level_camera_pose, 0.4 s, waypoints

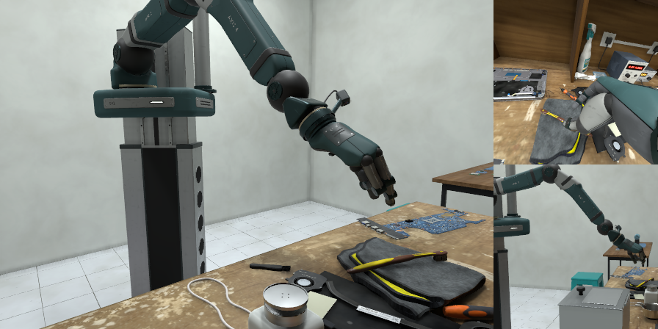R 213 128 496, 50 86 10, 20 0 -98, 13, tips 15 27 125, 15 67 125, 7 43 74. Camera 254, 0 15 99, 100 2 0
R553532374550586510520500402013t500500500i500500500m500500500

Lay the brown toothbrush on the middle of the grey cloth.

done
